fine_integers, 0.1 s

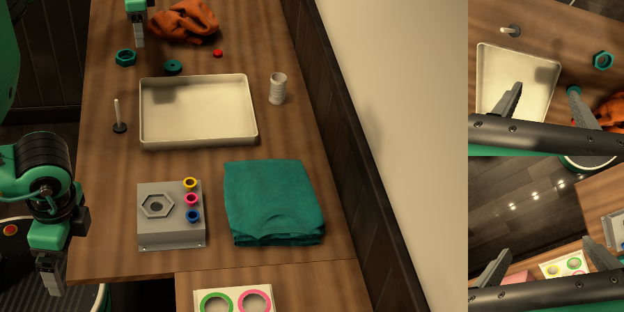R 464 -455 266, 0 0 -100, 0 100 0, 110. L 421 234 212, 1 0 -100, -30 96 0, 72. Base. Camera 758 -985 1077, -5 69 -72, 99 11 3
46367,-45504,26629,-6,-31400,-39,11000,42068,23437,21192,-4679,30947,38,7200,0,0,0

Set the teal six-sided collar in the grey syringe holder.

46390,-45499,26636,-6,-31408,-12,11000,39592,27967,19129,-5489,30823,51,7200,-1,-14,-5
